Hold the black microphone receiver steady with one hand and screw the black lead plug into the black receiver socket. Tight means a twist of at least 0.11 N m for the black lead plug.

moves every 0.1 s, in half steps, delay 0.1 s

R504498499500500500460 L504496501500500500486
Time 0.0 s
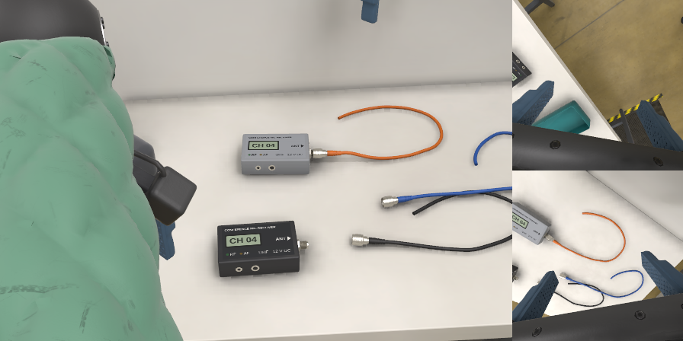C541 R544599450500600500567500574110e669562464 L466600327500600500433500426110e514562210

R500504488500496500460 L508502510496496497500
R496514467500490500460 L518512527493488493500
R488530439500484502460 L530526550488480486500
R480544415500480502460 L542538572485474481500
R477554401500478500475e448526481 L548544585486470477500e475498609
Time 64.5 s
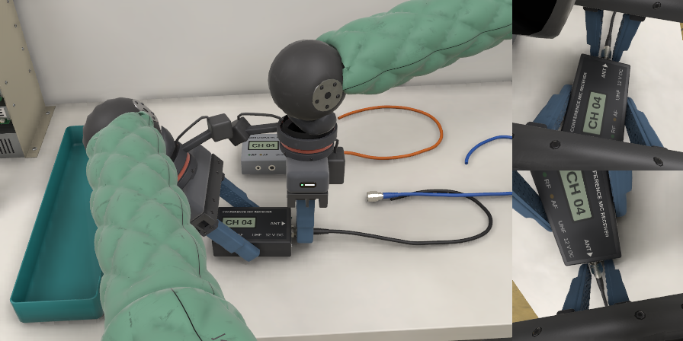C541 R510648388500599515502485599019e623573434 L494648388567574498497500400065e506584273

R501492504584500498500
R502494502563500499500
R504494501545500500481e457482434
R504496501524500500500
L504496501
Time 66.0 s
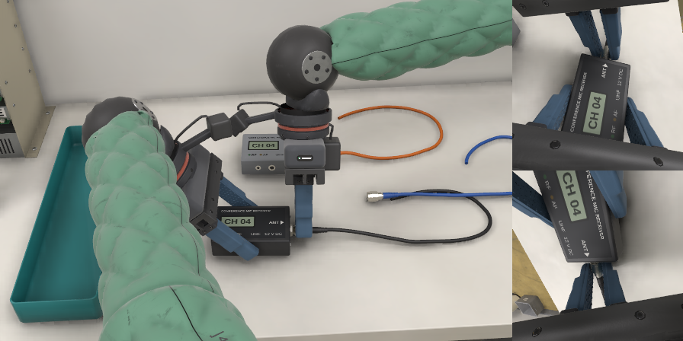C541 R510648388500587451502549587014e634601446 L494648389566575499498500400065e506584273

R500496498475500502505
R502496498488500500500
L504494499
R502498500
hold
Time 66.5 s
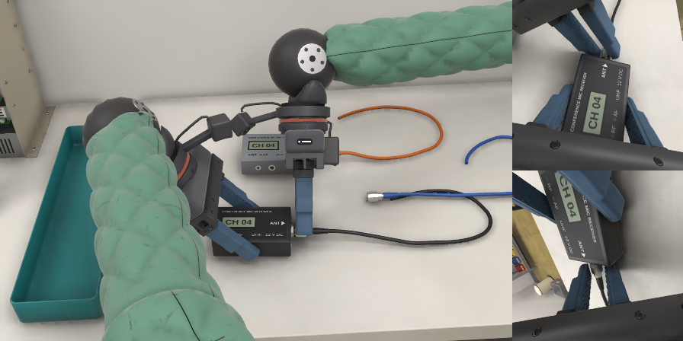C541 R510648388499578437502563578019e635606446 L494648389567574498497500400065e506585273

hold
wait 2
R504496499516500501500
R506498499536500500500
R504498499557500500500
R504498503569500500500
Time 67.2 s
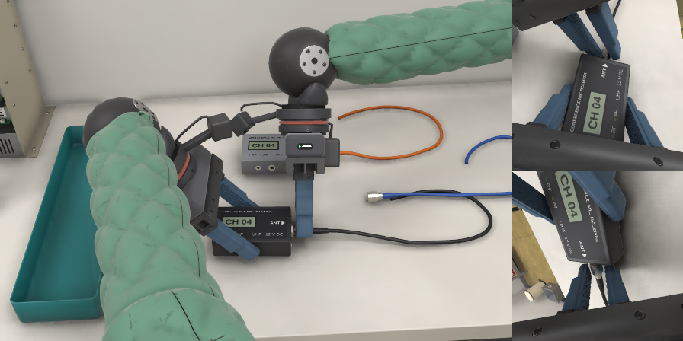C541 R510648387499587451502549587019e633596445 L494648389567574498498500400065e506585273

R502498502577498499500e448394450 L502496498
R501498504581500500500
R503496505579500499500
R503494507573500498500
R503494505561500498500
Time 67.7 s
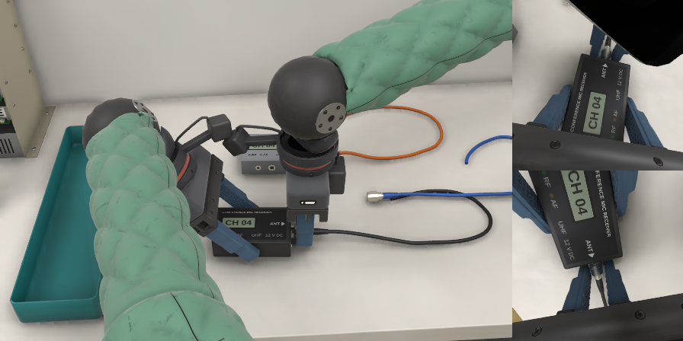C541 R510648388500598517502483598019e622570432 L494648388567574498497500400065e506585273

R504494503547500500481e456470440 L502496500
R504496501529500499500
R502496500512500500500
L504496501
R504496501498500500500 L504496501
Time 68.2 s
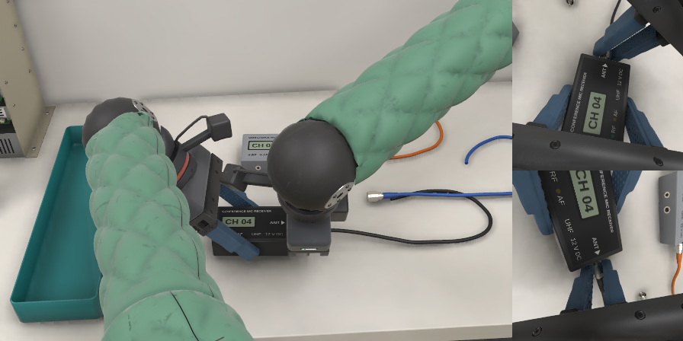C541 R510648389500589545502455589014e617564424 L494648389567574499498500400065e506585274

R502498498482500501500
R501500496461500501500e518548536
R500500498439500502500 L504496501
R501498496423500501500
R501498496416500502500
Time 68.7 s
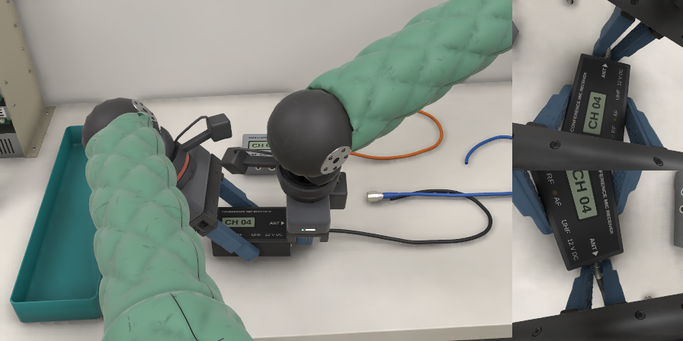C541 R510648388500599515502485599014e625575436 L494648389567574499498500400065e506585273

R501498494418500502500e536620549
R501498494431500502500 L504494499
R501496494445500503500
R501496496469502503500
hold
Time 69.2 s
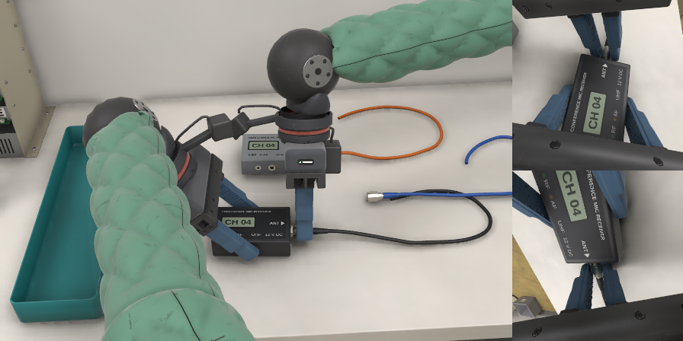C541 R510648388499590457501543590014e633596445 L494648389567574498498500400065e506584273

R502498498498500502500
hold
R502498500
R500496500500500500510
R500498500500500500505
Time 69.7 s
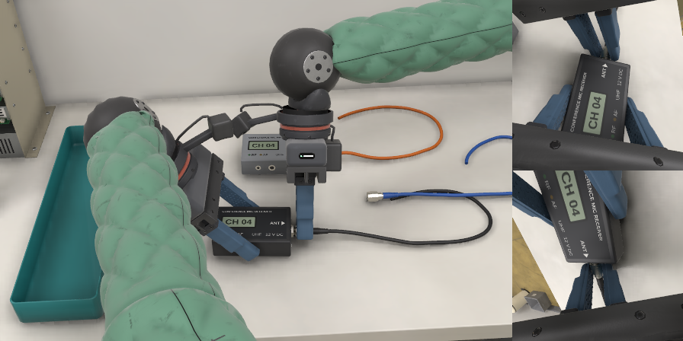C541 R510648387499589455501545589014e633597445 L494648389567575498498500400065e506584273

R502498500
hold
L502496500
hold
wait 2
R504496501512500500500
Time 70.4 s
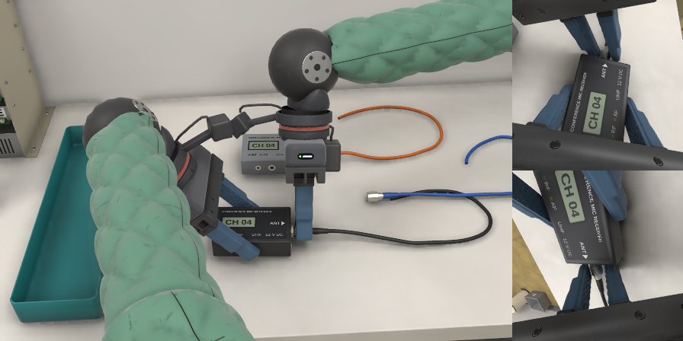C541 R510648387499589455501545589019e633597445 L494648389567574498498500400065e506585273

R504496501529500499500e475460479
R502494498547500500500
R502496500559500500500
R503496505565500499500
R503496507567500499500
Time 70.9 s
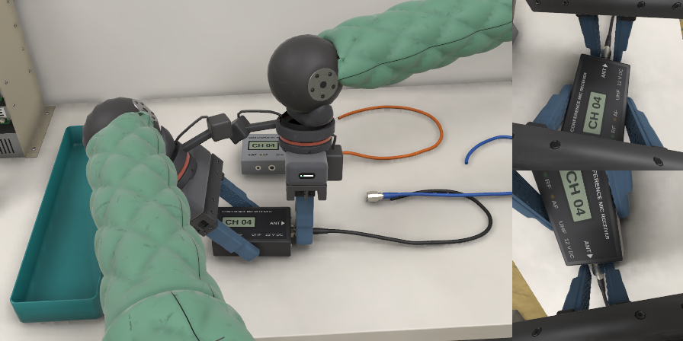C541 R510649388500599488502512599019e627580439 L494648389567574498498500400065e506585273

R503494505565500499500e445434432
R504494503559500498500
R502494502551500501500
R502496502538500501481
R504496503522500500500
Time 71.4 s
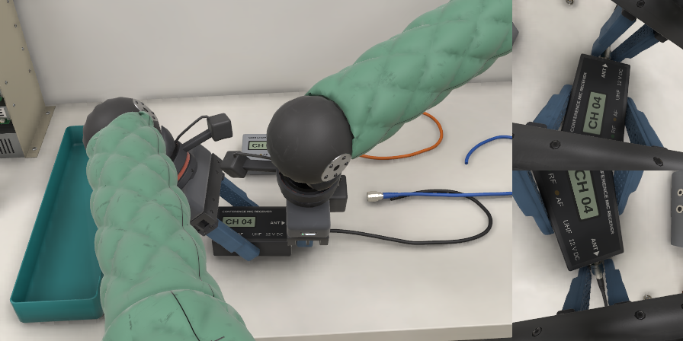C541 R510648389500592539502461592019e618565426 L494648389567574498497500400065e506585274

R504494501510500500500
R504496501
R502498498498500500500
R502498498482500501500e500526510
R502498498461500501500
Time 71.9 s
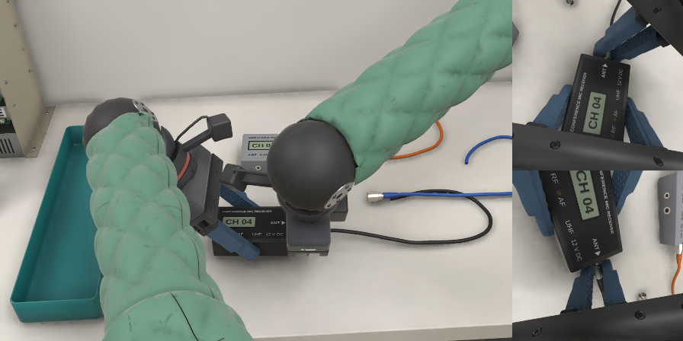C541 R510648389500591541502459591014e617564425 L494648388567574498498500400065e506585274

R502500498437500501500
R503500496425500501500
R503500496418500502500e540614560
R501498494418500502500
R501498494429500502500
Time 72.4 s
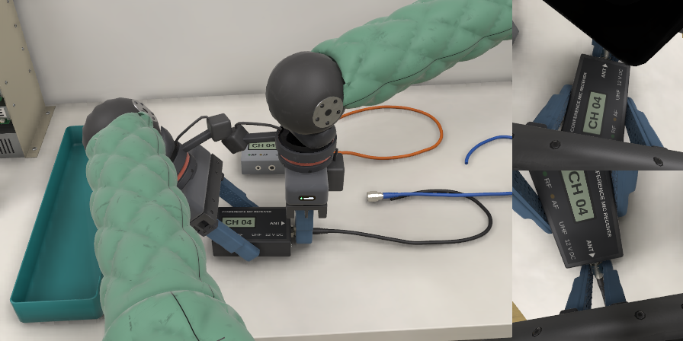C541 R510648388500598479502521598014e630585442 L494648389567574499498500400065e506585273

R501498494445500501500
R501498496467500500500
L502496498
hold
R502498498
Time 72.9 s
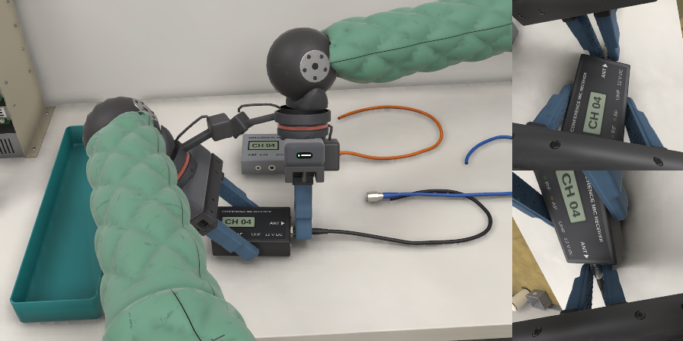C541 R510648387500589454502546589014e633597445 L494648389567574498497500400065e506585273

R502498498500500502510
R502498500500502502505 L504496501
hold
R504496501500500500500
hold
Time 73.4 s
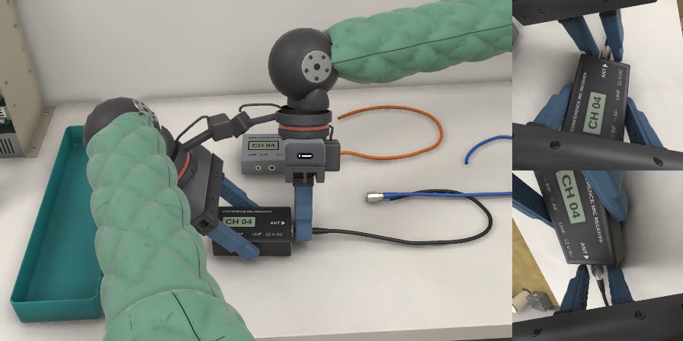C541 R510648387499589454502546589019e633597445 L494648389567574498498500400065e506585273

L502494498
R502496498
hold
hold
hold
R504490503518500499500e482470485
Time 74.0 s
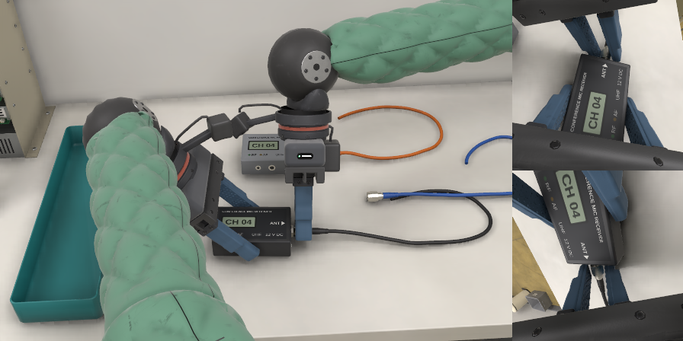C541 R510648387499589455502545589019e633597445 L494648389567574498498500400065e506585273

R505484507536500500500
R503474507549500500500
R503476509551500499500
R502480511545500500500
R502490514536500500500
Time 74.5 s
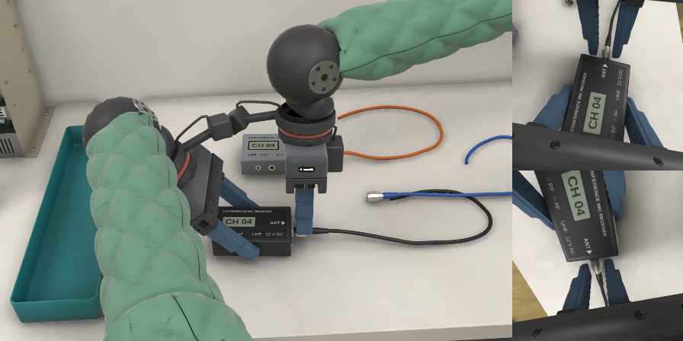C541 R510644390500600494502506600019e628579440 L494648389567574498497500400065e506585273

R504500515522500500500
R503506507
R504514503 L502500500
R504518501
R503522505 L502500498
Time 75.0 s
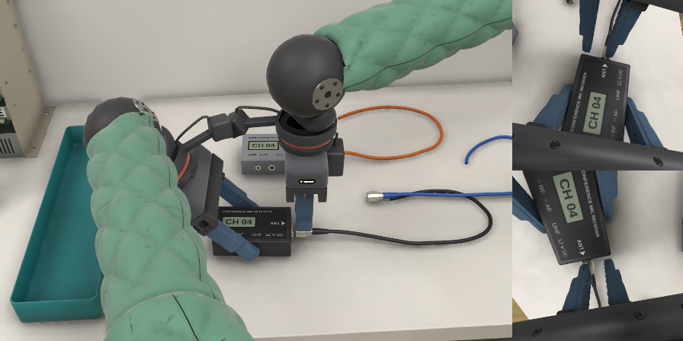C541 R510645391499600500502500600019e627576439 L494648389567575498497500400065e506585274

R502524511 L502502498
R502524514
R503524519e489520494
R503524519e491516494
Re493514495
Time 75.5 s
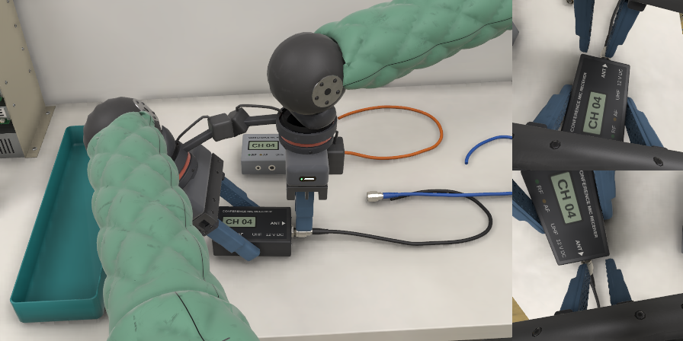C541 R510645392499600498501502600022e627577439 L494648389567574499498500400065e506585274

R501524516504502499506
hold
hold
L502502498
R503524517
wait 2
R503528519
